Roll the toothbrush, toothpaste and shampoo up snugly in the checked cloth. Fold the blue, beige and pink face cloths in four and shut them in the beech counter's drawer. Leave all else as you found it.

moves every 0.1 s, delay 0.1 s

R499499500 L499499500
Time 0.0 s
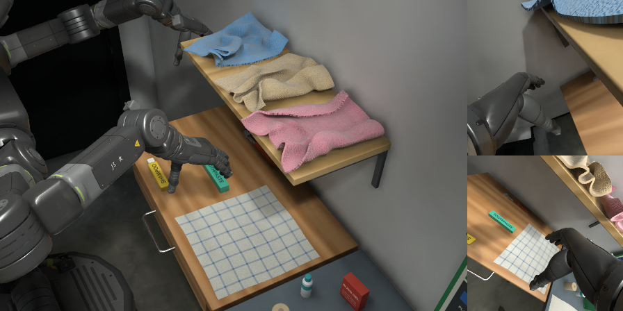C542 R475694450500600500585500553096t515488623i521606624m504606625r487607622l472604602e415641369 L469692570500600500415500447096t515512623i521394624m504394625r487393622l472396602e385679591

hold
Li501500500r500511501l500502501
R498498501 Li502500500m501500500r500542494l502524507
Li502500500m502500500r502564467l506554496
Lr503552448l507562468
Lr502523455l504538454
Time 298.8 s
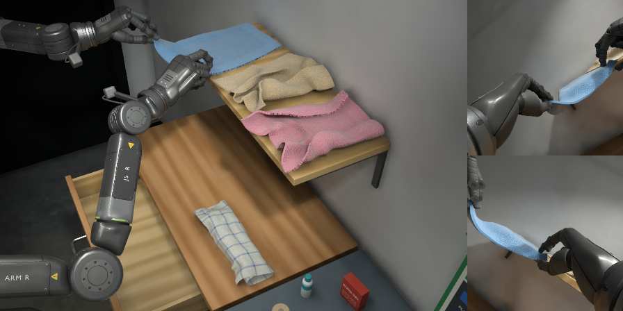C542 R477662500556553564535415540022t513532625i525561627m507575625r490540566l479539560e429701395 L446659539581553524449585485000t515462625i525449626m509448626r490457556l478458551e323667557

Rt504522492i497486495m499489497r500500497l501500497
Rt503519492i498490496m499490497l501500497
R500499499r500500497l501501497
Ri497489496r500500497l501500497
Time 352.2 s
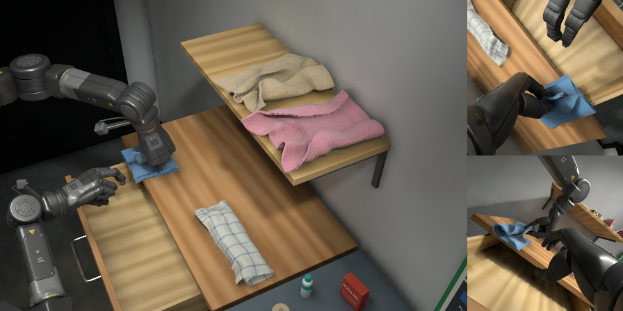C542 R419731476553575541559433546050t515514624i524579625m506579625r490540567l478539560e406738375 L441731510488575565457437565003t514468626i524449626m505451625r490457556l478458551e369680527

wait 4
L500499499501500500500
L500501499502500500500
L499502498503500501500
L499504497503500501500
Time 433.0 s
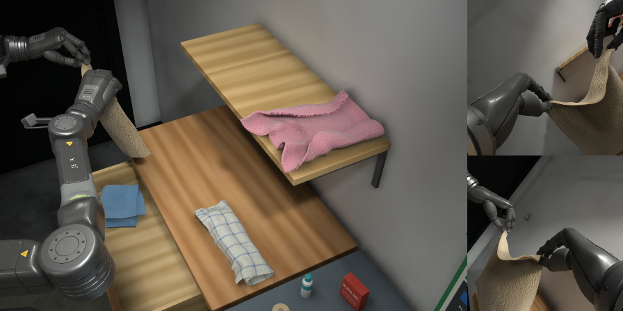C542 R422673501519563575515423561001t515537626i526550626m506554627r490543556l478542551e434664374 L400677540573567516435574485000t515463626i523452625m509449627r490457556l478458551e275674554

R498506488497514501500e501507507
R498506488498511500500e500505507
R499505489499509500500e501504503
R500503491499507501500e500502504
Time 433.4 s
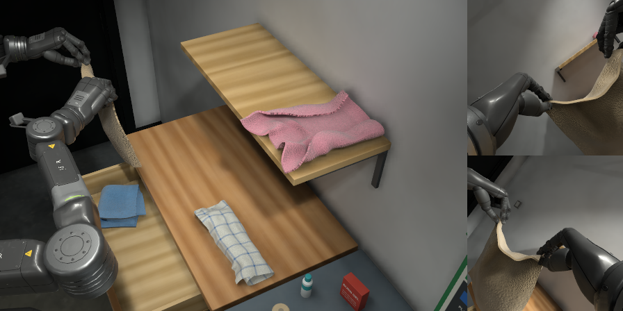C542 R421676496531566568527425560001t515537626i526550626m506554627r490543556l478542551e434667377 L400677540573567516435574485000t515463626i523452625m509449627r490457556l478458551e275674554

R499501494499504500500
R499500496
hold
hold
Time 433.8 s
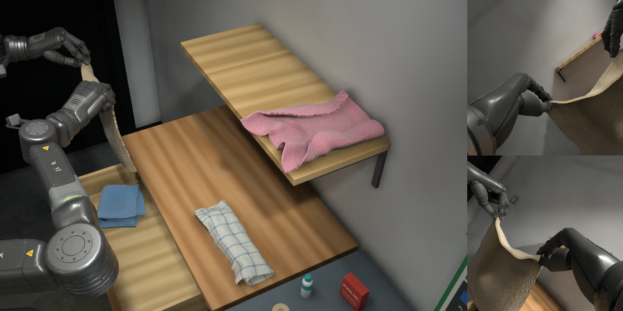C542 R422677494534567566530426560001t515537626i526550626m506554627r490543556l478542551e435668377 L400677540573567516435574485000t515463626i523452625m509449627r490457556l478458551e275674554

hold
hold
hold
hold
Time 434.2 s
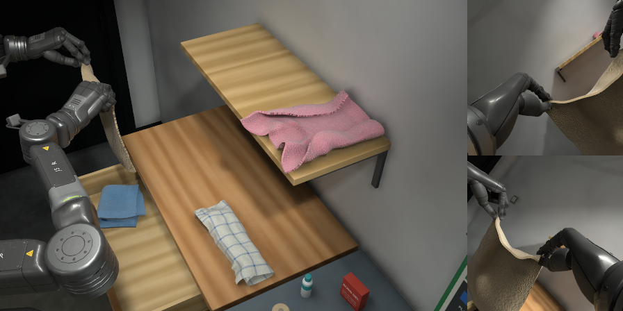C542 R422677494534567566530426560001t515537626i526550626m506554627r490543556l478542551e435668377 L400677540573567516435574485000t515463626i523452625m509449627r490457556l478458551e275674554

hold
hold
R499501499500501501500 L499501499
R499504499 L499503499
R498509498 L498507499
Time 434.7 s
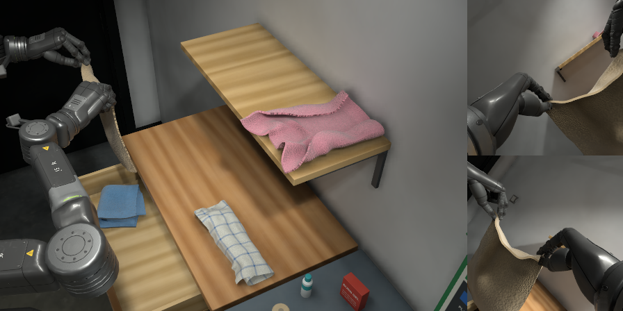C542 R422678494534567566532426559001t515537626i526550626m506554627r490543556l478542551e435668378 L400677540573567516435574485000t515463626i523452625m509449627r490457556l478458551e275674554

R498513498499501500500 L497510498500500501500
R498517498 L497513498
R498519498499501501500 L497515499500500501500
R499519498499501501500 L498515500500500502500
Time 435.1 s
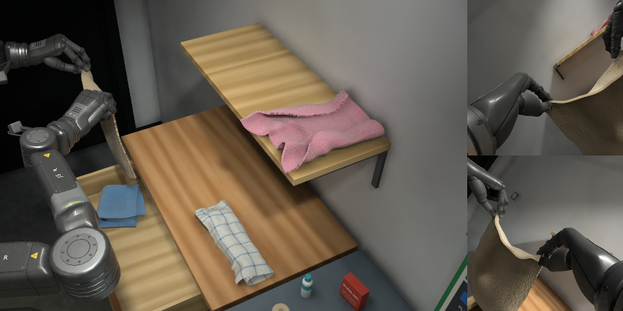C542 R421684494535568564532427560001t515537626i526550626m506554627r490543556l478542551e435672378 L399683540572568516434574485000t515463626i523452625m509449627r490457556l478458551e274675554

R499518498499501501500e500509502 L498515500
R499516498499501501500e500507502 L498514499499500502500
R500515498499501501500e500508501 L498513499
R500513498499501501500e499508503 L499511499500500501500
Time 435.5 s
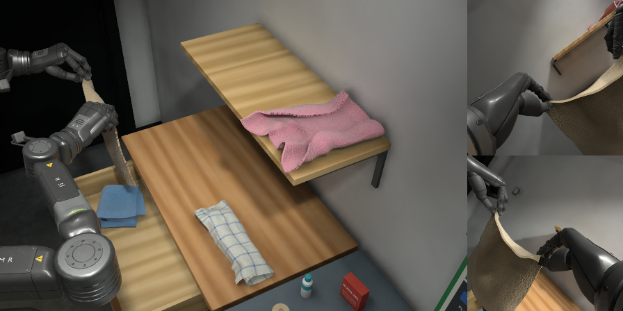C542 R421692494535570563535428561001t515537626i526550626m506554627r490543556l478542551e435676379 L398689540570570515432572485000t515463626i523452625m509449627r490457556l478458551e273676553

R501512499e500506501 L501511499500500502500
R503511500498500500500e500505501 L504510500
R507510502498500501500e500504500 L507509502500500502500
R510508504e500503500 L510508504
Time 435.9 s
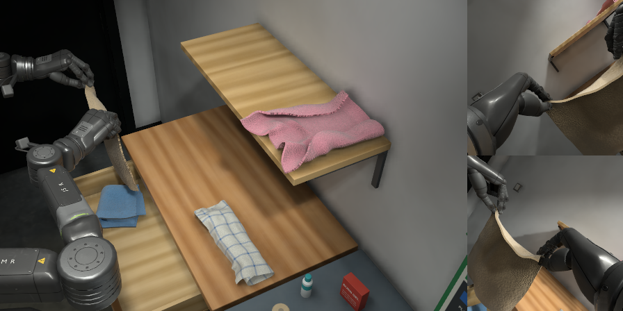C542 R422698494535571561536430562001t515537626i526550626m506554627r490543556l478542551e435679379 L399695541569571515431570484000t515463626i523452625m509449627r490457556l478458551e273676554

R513507506499500501500 L513507506500500501500
R514507506 L514507506499500502500
R514506506498500501500 L514506506
R513505505 L513504505500500501500
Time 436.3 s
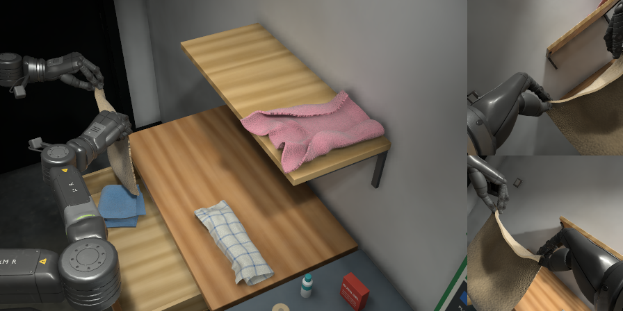C542 R428702497534573560537432563001t514537626i526550626m506554627r490543556l478542551e435681380 L405698544567573514429568484000t515463626i523452625m509449627r490457556l478458551e279675556

R512503505499500500500 L513503505500500502500
R511504505499500501500 L513504505
R512503505499500501500 L513504506500500501500
R512503505499500501500e500496504 L513504506500500501500e515495503
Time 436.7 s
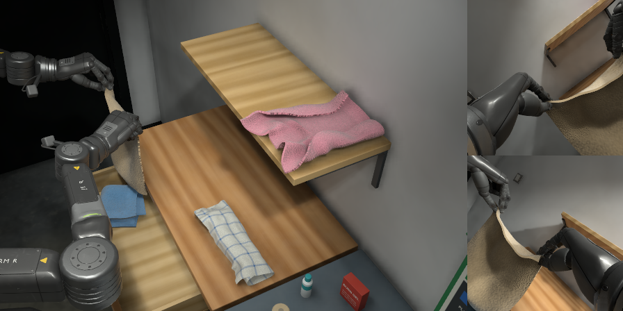C542 R433704500532575558538434565001t515536626i526550626m506554627r490543556l478542551e435681381 L410701546565575514427567484000t515463626i523452625m509449627r490457556l478458551e285674557

R512502505499500500500 L513503505500500502500
R512503505499500500500 L513502505
R512504505498500501500 L513504505500499502500
R511505504 L512505506
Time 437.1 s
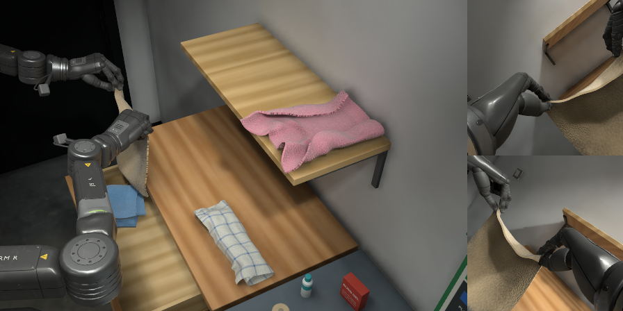C542 R438706502532576556538435566001t515536626i526550626m506554627r490543556l478542551e435680382 L416703549563576514426565484000t515463626i523452625m509449627r490457556l478458551e291672558

R511504504499500501500 L512505505500500501500
R511506504499500501500 L512506505500500501500
R511506505 L512506505500500502500
R511507505499500500500 L512507505
